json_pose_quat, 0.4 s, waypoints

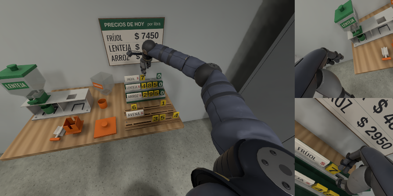R 725 -375 986, 0 -3 -100, 95 -33 1, 17, tips 15 31 125, 24 62 126, 7 63 126, -10 40 65, -21 39 59. L 499 355 1145, 0 0 -100, -100 0 0, 96, tips 15 12 123, 21 -106 124, 4 -106 125, -13 -107 122, -28 -104 102. Base. Head -31 41. Camera 124 -42 1347, 65 -39 -65, -51 -86 0
{"right": {"position": [0.725, -0.375, 0.986], "rotation": [0.013, 0.814, 0.580, -0.009], "gripper": 0.017, "thumb": [0.015, 0.031, 0.125], "index": [0.024, 0.062, 0.126], "middle": [0.007, 0.063, 0.126], "ring": [-0.010, 0.040, 0.065], "little": [-0.021, 0.039, 0.059]}, "left": {"position": [0.499, 0.355, 1.145], "rotation": [0.001, 0.707, -0.707, 0.000], "gripper": 0.096, "thumb": [0.015, 0.012, 0.123], "index": [0.021, -0.106, 0.124], "middle": [0.004, -0.106, 0.125], "ring": [-0.013, -0.107, 0.122], "little": [-0.028, -0.104, 0.102]}, "base": [0.000, 0.000, 0.000], "head": [-0.537, 0.713]}

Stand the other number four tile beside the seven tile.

{"right": {"position": [0.583, -0.389, 0.957], "rotation": [0.005, 0.815, 0.580, -0.007], "thumb": [0.015, 0.030, 0.125], "ring": [-0.010, 0.040, 0.066]}, "left": {"position": [0.498, 0.354, 1.146], "rotation": [0.000, 0.707, -0.707, 0.000]}}
